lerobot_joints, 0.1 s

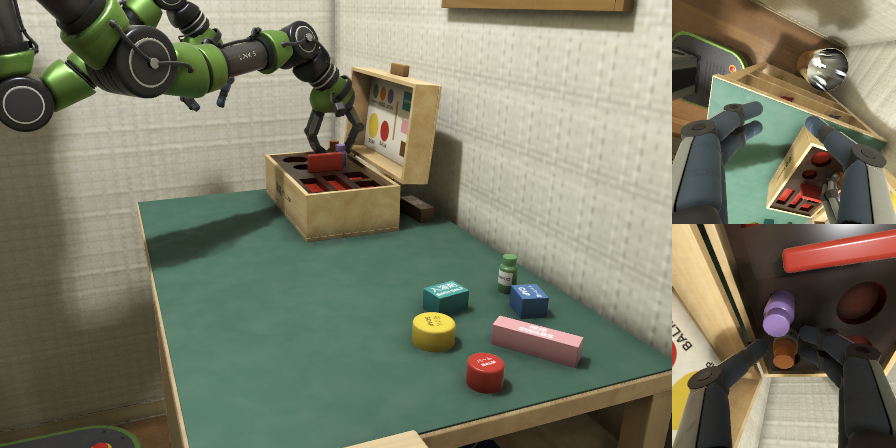R joints -30 36 61 -21 -54 -137, 690 117 106, 11 18 -98, -99 7 -10, 33, tips 0 -26 145, 12 25 146, -12 25 146. L joints 8 -2 133 -6 -91 -173, 458 282 192, 0 -1 -100, 96 29 0, 45, tips 0 32 145, 12 -31 146, -12 -31 146. Torso joints 634. Base. Camera 263 -1071 397, 32 88 -34, 94 -34 0
{"right_j1.pos": -30.5, "right_j2.pos": 35.9, "right_j3.pos": 61.2, "right_j4.pos": -20.6, "right_j5.pos": -54.2, "right_j6.pos": -136.7, "right_grip.pos": 26, "right_thumb_x.pos": 0.0, "right_thumb_y.pos": -25.6, "right_thumb_z.pos": 144.8, "right_index_x.pos": 11.5, "right_index_y.pos": 24.7, "right_index_z.pos": 146.3, "right_middle_x.pos": -11.5, "right_middle_y.pos": 24.8, "right_middle_z.pos": 146.4, "left_j1.pos": 7.6, "left_j2.pos": -1.7, "left_j3.pos": 132.8, "left_j4.pos": -5.8, "left_j5.pos": -91.2, "left_j6.pos": -172.7, "left_grip.pos": 36, "left_thumb_x.pos": 0.0, "left_thumb_y.pos": 31.9, "left_thumb_z.pos": 145.2, "left_index_x.pos": 11.5, "left_index_y.pos": -30.5, "left_index_z.pos": 146.5, "left_middle_x.pos": -11.5, "left_middle_y.pos": -30.5, "left_middle_z.pos": 146.4, "t1.pos": 633.8, "forward.pos": 0.0, "left.pos": 0.0, "turn_left.pos": 0.0}

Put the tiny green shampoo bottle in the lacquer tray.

{"right_j1.pos": -30.5, "right_j2.pos": 35.7, "right_j3.pos": 64.2, "right_j4.pos": -20.0, "right_j5.pos": -56.9, "right_j6.pos": -137.9, "right_grip.pos": 26, "right_thumb_x.pos": 0.0, "right_thumb_y.pos": -25.7, "right_thumb_z.pos": 144.8, "right_index_x.pos": 11.5, "right_index_y.pos": 24.8, "right_index_z.pos": 146.3, "right_middle_x.pos": -11.5, "right_middle_y.pos": 24.9, "right_middle_z.pos": 146.3, "left_j1.pos": 7.6, "left_j2.pos": -1.7, "left_j3.pos": 132.8, "left_j4.pos": -5.8, "left_j5.pos": -91.2, "left_j6.pos": -172.7, "left_grip.pos": 36, "left_thumb_x.pos": 0.0, "left_thumb_y.pos": 32.0, "left_thumb_z.pos": 145.2, "left_index_x.pos": 11.5, "left_index_y.pos": -30.6, "left_index_z.pos": 146.4, "left_middle_x.pos": -11.5, "left_middle_y.pos": -30.6, "left_middle_z.pos": 146.3, "t1.pos": 633.8, "forward.pos": 0.0, "left.pos": 0.0, "turn_left.pos": 0.0}
